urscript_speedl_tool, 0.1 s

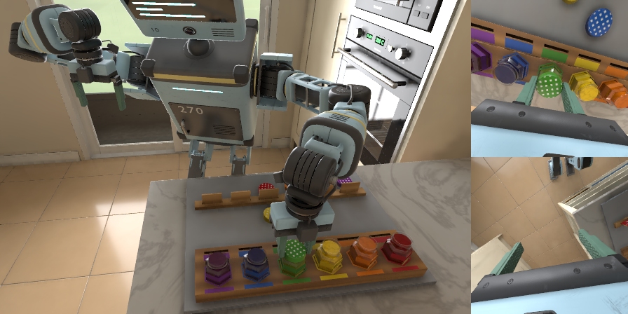R -380 353 762, 0 100 0, 98 0 -20, 110. L 126 509 385, 0 100 0, 99 0 15, 47. Base. Camera 608, 0 58 82, 100 0 0

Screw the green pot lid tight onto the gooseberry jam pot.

speedl(in_tool([0.000, 0.000, 0.000, 0.00, 0.00, 0.00]), a=5) # right
rq_move(0) # right
speedl(in_tool([0.000, 0.000, 0.000, 0.03, 0.01, 1.92]), a=5) # left
rq_move(167) # left
set_base([0.000, 0.000, 0.00])
